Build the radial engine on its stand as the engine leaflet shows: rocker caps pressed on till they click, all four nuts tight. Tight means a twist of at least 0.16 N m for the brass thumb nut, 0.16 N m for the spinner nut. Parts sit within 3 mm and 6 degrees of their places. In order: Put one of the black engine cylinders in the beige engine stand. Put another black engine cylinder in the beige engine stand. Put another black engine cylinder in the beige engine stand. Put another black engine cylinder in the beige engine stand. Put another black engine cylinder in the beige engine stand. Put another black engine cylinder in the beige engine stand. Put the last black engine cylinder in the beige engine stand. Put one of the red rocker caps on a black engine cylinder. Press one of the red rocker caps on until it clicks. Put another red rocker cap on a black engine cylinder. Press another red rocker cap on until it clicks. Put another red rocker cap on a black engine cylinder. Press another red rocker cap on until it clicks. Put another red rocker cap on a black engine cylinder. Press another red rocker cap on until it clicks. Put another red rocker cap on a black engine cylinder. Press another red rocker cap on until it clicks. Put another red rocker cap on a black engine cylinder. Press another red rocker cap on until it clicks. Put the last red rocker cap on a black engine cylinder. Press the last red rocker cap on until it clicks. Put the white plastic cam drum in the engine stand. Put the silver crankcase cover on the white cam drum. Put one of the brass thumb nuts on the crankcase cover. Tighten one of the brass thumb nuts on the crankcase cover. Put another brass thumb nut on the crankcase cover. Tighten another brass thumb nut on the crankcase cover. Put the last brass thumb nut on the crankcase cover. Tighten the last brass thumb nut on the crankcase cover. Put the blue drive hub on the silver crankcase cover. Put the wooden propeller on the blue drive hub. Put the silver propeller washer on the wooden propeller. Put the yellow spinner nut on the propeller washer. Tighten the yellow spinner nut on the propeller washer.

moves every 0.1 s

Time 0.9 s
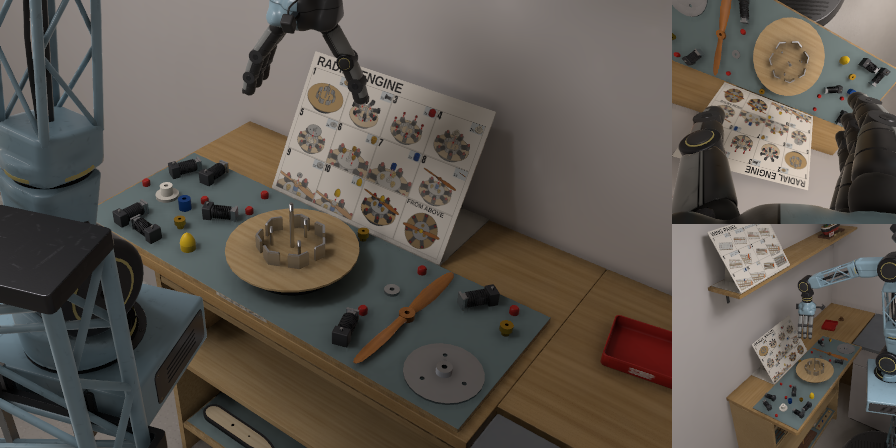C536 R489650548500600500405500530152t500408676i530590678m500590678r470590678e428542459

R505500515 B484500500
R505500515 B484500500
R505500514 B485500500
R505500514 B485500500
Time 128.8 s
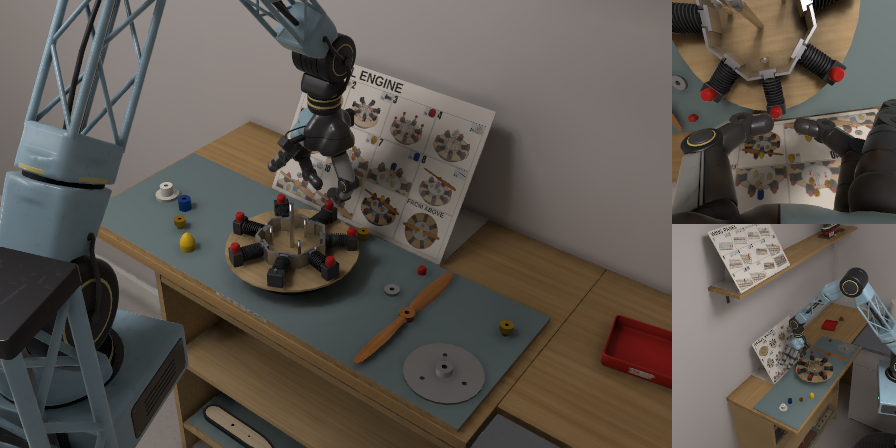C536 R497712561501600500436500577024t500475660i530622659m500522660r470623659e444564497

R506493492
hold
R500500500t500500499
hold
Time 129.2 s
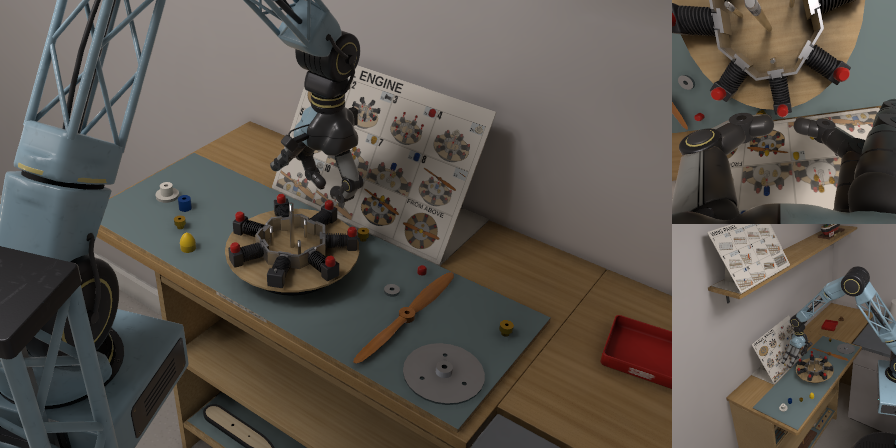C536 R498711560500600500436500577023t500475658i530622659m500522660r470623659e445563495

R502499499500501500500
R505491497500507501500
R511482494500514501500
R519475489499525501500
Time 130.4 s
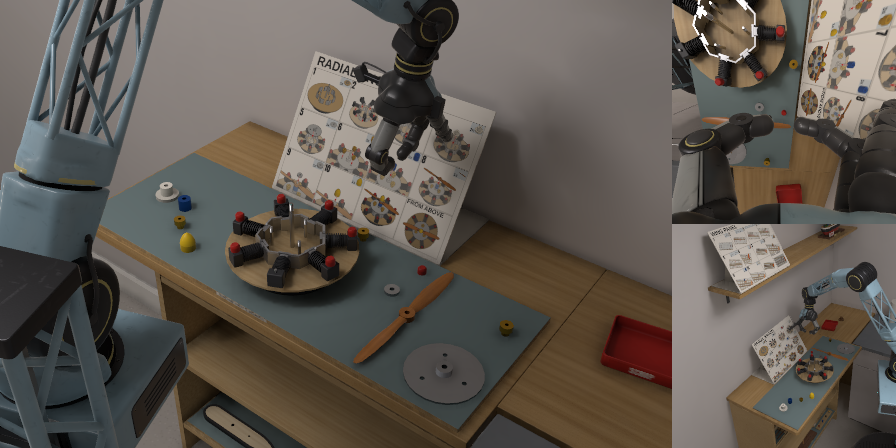C536 R529683542490599509566500575023t500475658i530622659m500522660r470623659e447559487

R533481480501544501500
R530500481500541500500
R527521483500536500500
R517542489500523500500
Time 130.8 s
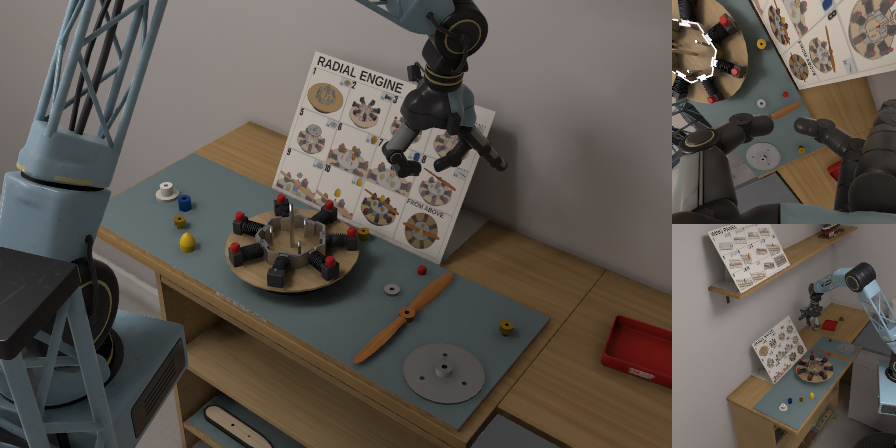C536 R541686535495599514596501528024t500475658i530622659m500522660r470623659e449560488

R507556496500510499500e516519523
R501562500500502499500e518522524
R499563500
R499560500
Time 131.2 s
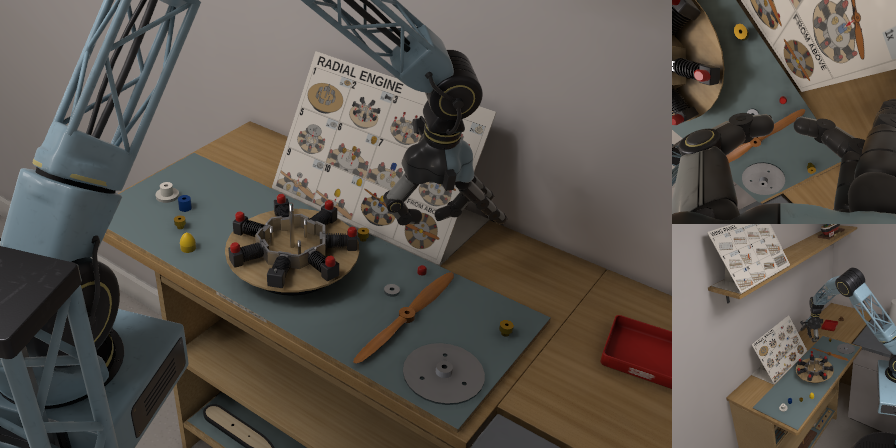C536 R542711534496599513597501523024t500475658i530622659m500522660r470623659e457569497

R499554500
R498541500
R498528500
R499514500
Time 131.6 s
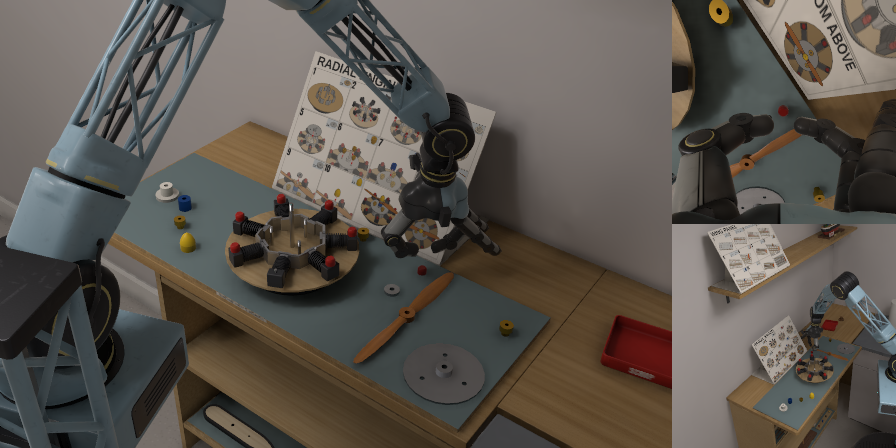C536 R542727534496599513597500524024t500475658i530622659m500522660r470623659e465577502

hold
hold
hold
hold
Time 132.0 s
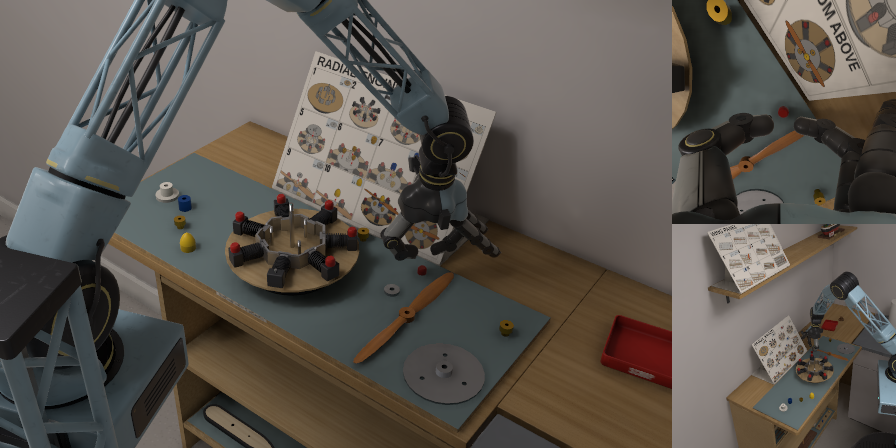C536 R542727534497599514597500524024t500475658i530622659m500522660r470623659e465577503

R500512500
R500522500t500502500i500503498m500498500r500502498
R500526500t500505500m500495500
R500521500m500495500e508512508
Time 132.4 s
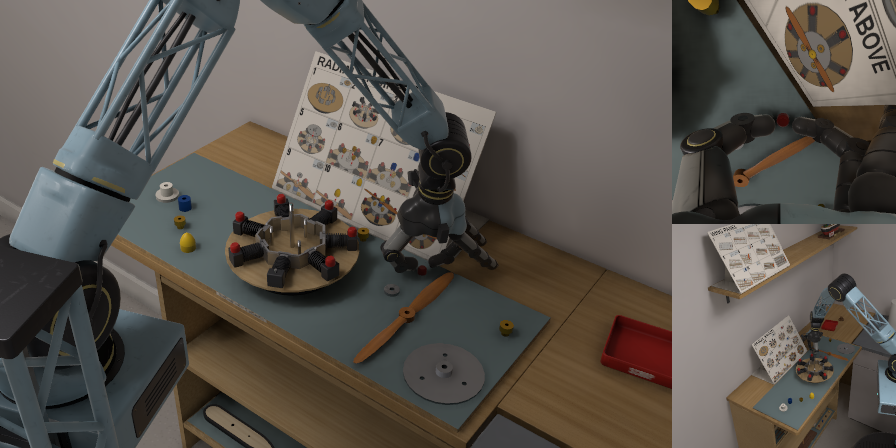C536 R542736534496599513597500524018t500478658i530624658m500519660r470622659e469581504

R500513499t500504500m500495500
Rt500503500m500495500
Rt500498500m500499500
Rt500500499i500497503m500498499r500501499
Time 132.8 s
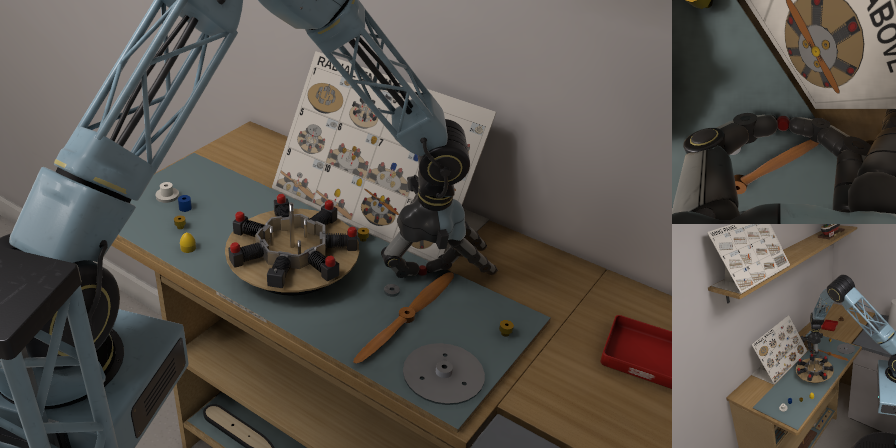C536 R542737534497599514597500524014t500479658i530625657m500516660r470622660e470583506

Ri500494505r500498501
Rt500502500i500493506m500497499r500497502
Ri500493506r500498502
Ri500493506
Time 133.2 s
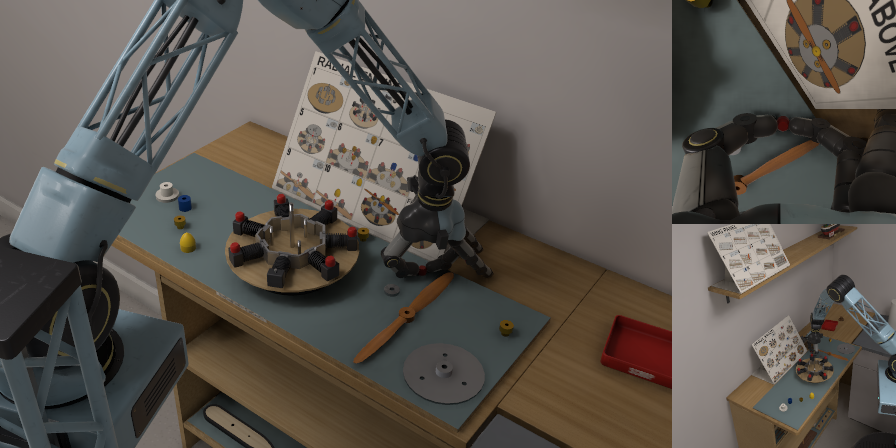C536 R542737534497599514597500524013t500480657i530617663m500516660r470615665e470583506

R500500500
R500497500t500501500i500499500r500501499
R500493500i500502498
R500486500
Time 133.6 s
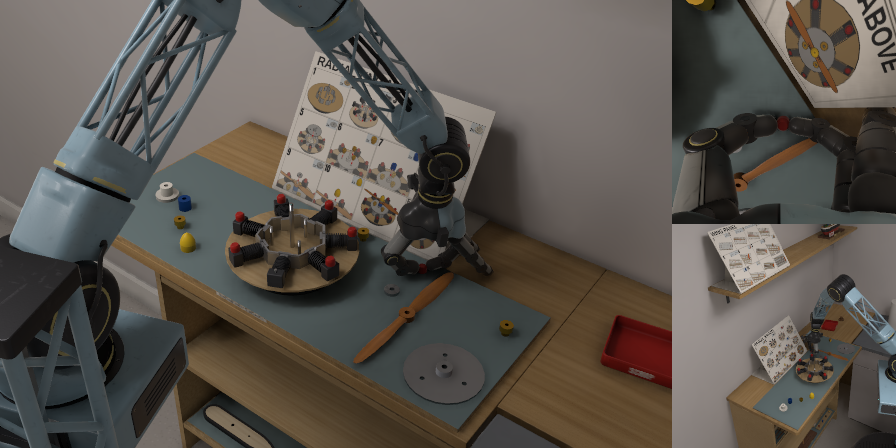C536 R542736534497599514597500524013t500480658i530611668m500516660r470614666e469582505

R500480500
R500478500
R500481500
R500490500
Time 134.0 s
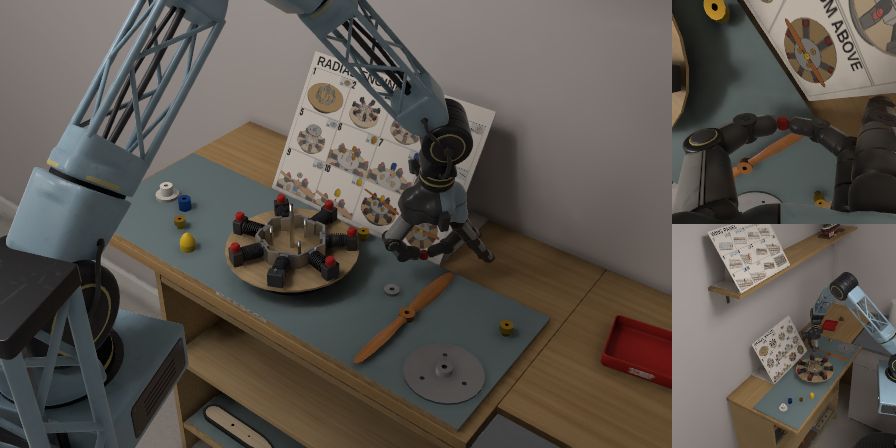C536 R542727534497599514597500524013t500480658i530611668m500516660r470613667e466578503

hold
R500500500
hold
R500497500
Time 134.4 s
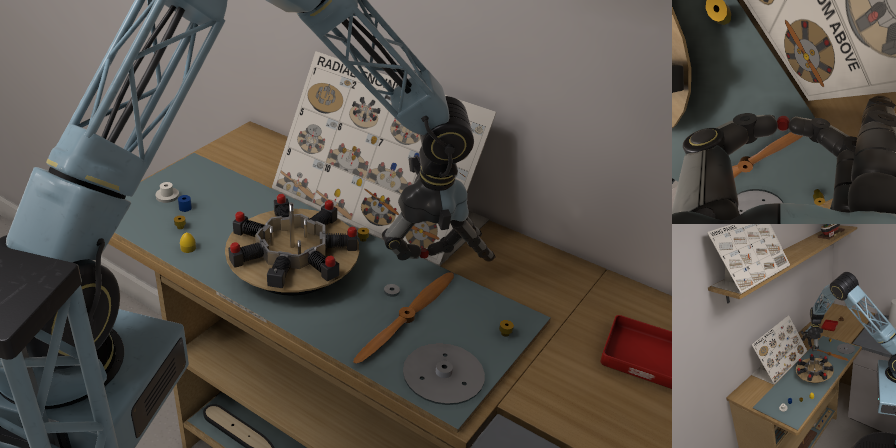C536 R542727534497599514597500524013t500480658i530611668m500516660r470613667e465577503

R499485500
R498471499
R490458496500502500500
R480454493500505500500
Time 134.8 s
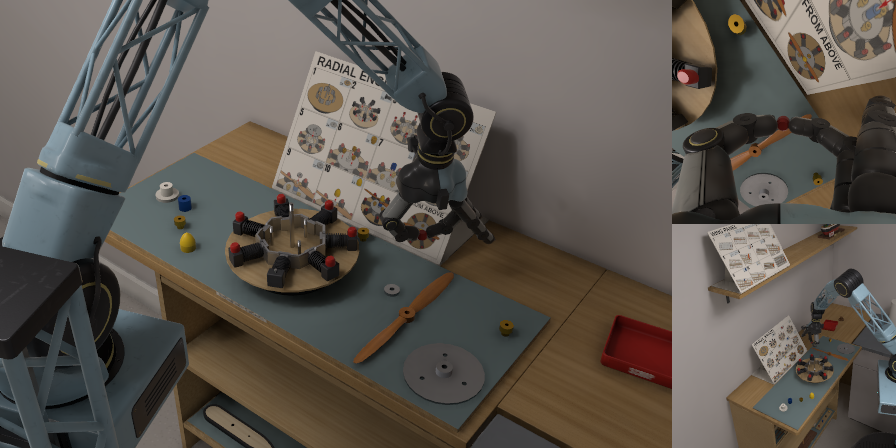C536 R539714533497599514598500522013t500480658i530611668m500516660r470613667e460571499

R464464488499509500500
R451480484499512501500
R444495482500513501500e459476481
R442502481500514500500e462479481
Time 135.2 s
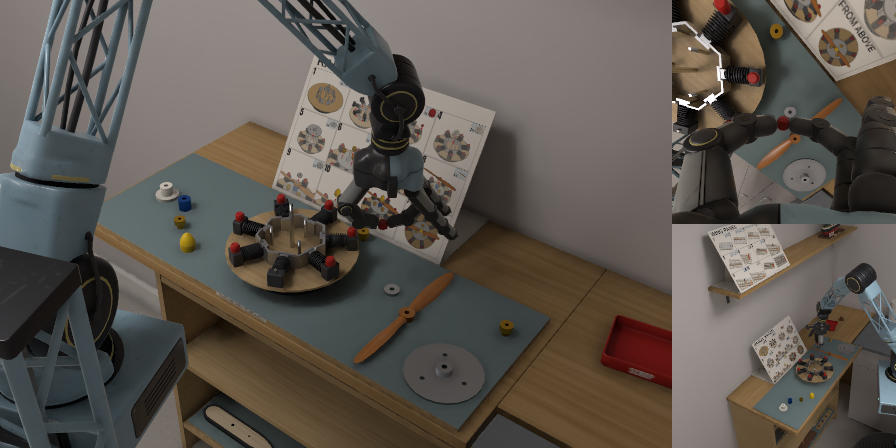C536 R522706527499599515600500507013t500480658i530611668m500516660r470613667e443559489

R441505480499514500500e465481479
R442505480499514501500e468483476
R442506481499513501500e469485475
R443506481499513501500e471486475
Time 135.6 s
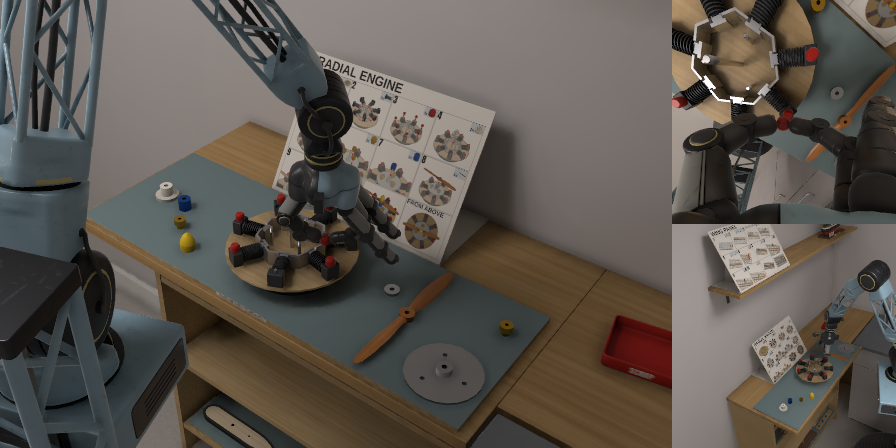C536 R495709518503599514599500484013t500480658i530611668m500516660r470613667e429551479

R447508482499513500500
R454511484500511500500
R468514489500507501500
R481515494499504501500
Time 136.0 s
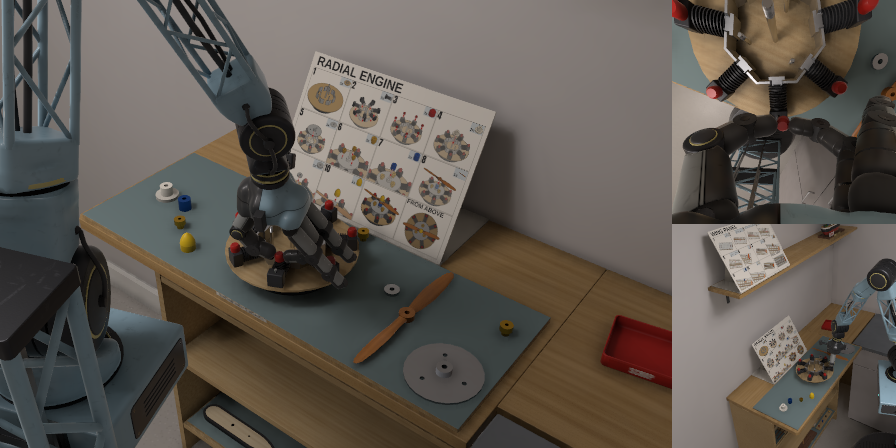C536 R478714512505599514595500470013t500480658i530611668m500516660r470613667e421548471

R493511498499502501500
R498504500
hold
hold
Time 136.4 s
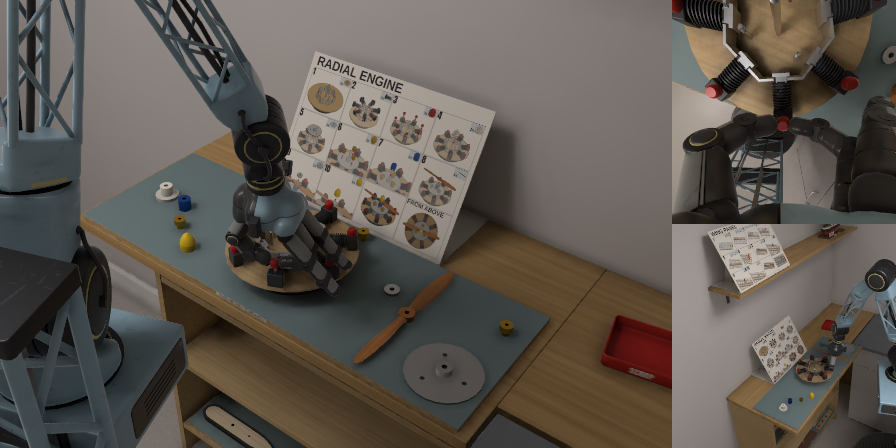C536 R477716511504599513595500469013t500480658i530611668m500516660r470613667e422548473

R501502501500500504500
R501504501499500508500
R502505500499500507500
R500504500500500503500i500504497r500503498
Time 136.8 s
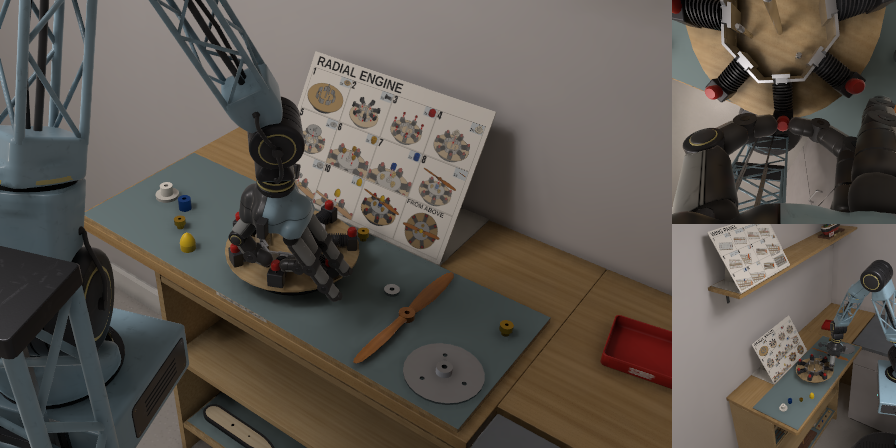C536 R477717512496599512595507469013t500480658i530611668m500516660r470613667e425550477

R499504499t500501500i500502499m500499500r500501499
R500505499t500499500i500501500m500501500r500499500
R501504500r500499501
R500502500t500499500m500501500
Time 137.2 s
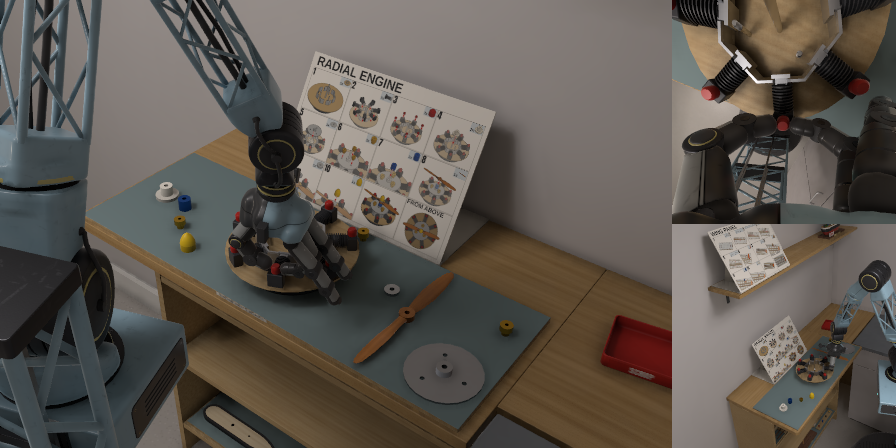C536 R477719512496599512595507469015t500479658i530612668m500517660r470613666e426551478

Rt500498500m500501500
Rt500496500m500503500
Rm500504500
R500498500499500500500t500498500i500505496m500504500r500504497
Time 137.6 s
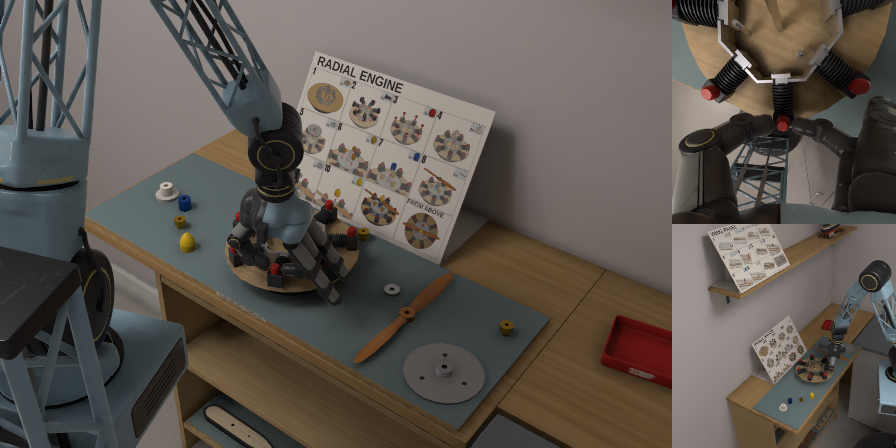C536 R477719512496599512595507469021t500476658i530611668m500520660r470613667e427551478

R499494501494500499500i500507494r500508494
R498491501489500497500i500506495e479501508
R500491501490500496500r500506495e482501506
R506491498494500498500i500512490r500505496
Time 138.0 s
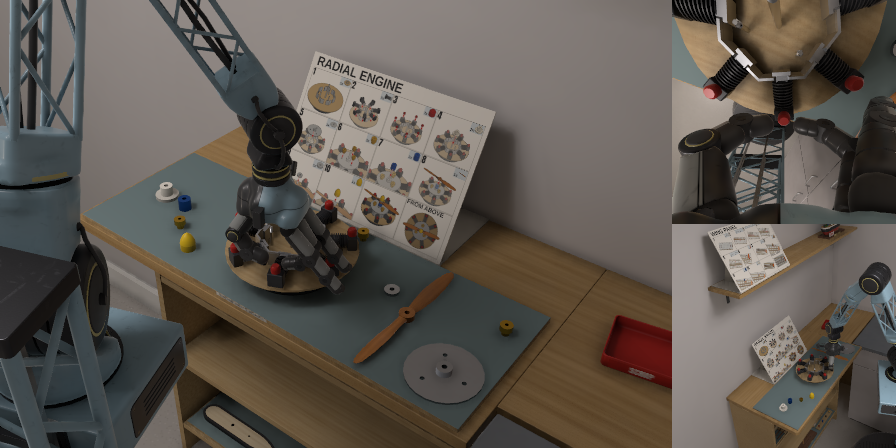C536 R477716511500600501595500468023t500475658i530613667m500522660r470620661e420551480

R511493496r500505496
R512497496i500510492r500504496
R510501496500500500500i500505496
R507504497i500504496
